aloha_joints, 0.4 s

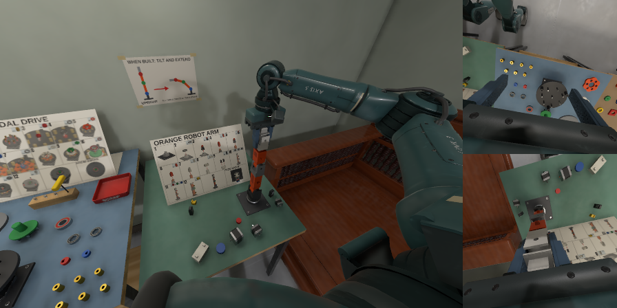R joints 99 55 -88 97 -84 99 -138, 475 -287 329, 0 0 -100, 0 100 0, 33. L joints 32 117 -17 127 118 -89 26, 274 393 379, 0 0 -100, 0 100 0, 110. Torso joints 382. Base. Head -22 38. Camera 109 -32 623, 73 -29 -62, -37 -93 0
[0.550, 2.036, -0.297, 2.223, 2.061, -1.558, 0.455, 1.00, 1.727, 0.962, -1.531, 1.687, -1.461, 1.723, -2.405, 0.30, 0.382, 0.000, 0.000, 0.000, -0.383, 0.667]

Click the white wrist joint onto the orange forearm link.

[0.534, 2.030, -0.281, 2.219, 2.060, -1.561, 0.461, 1.00, 1.682, 0.972, -1.544, 1.696, -1.492, 1.676, -2.419, 0.00, 0.382, 0.000, 0.000, 0.000, -0.381, 0.667]
